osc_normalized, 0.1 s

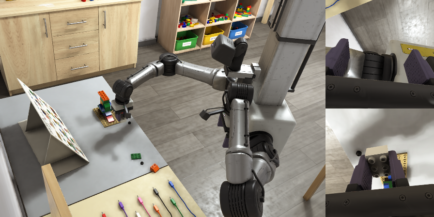R 583 -187 104, 0 0 -100, 87 50 0, 31. L 200 221 427, 1 1 -100, 1 -100 -1, 94. Base. Camera 526 1004 1182, -9 -76 -64, -99 2 11

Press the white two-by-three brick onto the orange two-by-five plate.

[0.088, -0.117, 0.059, 0.000, 0.000, 0.000, 1.00, 0.000, 0.000, 0.000, 0.000, 0.000, 0.000, -1.00, 0.000, 0.000, 0.000]
